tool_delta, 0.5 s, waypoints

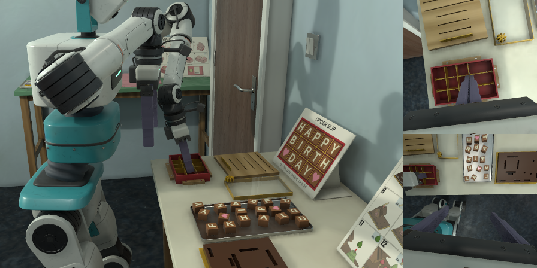R -118 318 935, 0 100 0, 5 0 -100, 128. L -31 544 1227, 24 97 5, 20 0 -98, 1. Base. Camera 562, 0 33 95, 100 -2 0

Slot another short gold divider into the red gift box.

R500500500 L500500500500500500512 B500500500
